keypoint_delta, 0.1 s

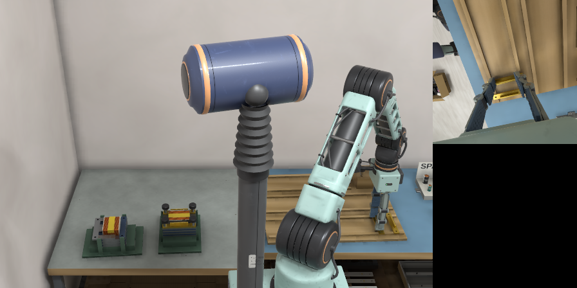R 470 1127 1431, 0 100 0, -4 0 100, 51. Base. Camera 1170, 0 52 85, 100 1 0

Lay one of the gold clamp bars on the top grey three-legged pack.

R500495500500501509500501491 B500500500
